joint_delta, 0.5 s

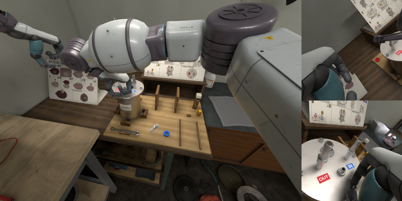R joints 132 -9 -100 84 -96 111 -34, 650 244 227, 1 0 -100, 53 -85 0, 3, tips 25 40 134, 27 72 136, 9 56 87. L joints 150 88 -99 110 91 -74 12, 629 510 372, 0 1 -100, -98 20 0, 11, tips 24 -36 133, 26 -80 135, 9 -54 93. Torso joints 415. Base. Head 11 40. Camera 227 16 577, 76 14 -64, 19 -98 0

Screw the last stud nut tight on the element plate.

R500500500500500500500497t487504500i512497500m500500499 L500500500500500500500499t500500500i500500500m500500500
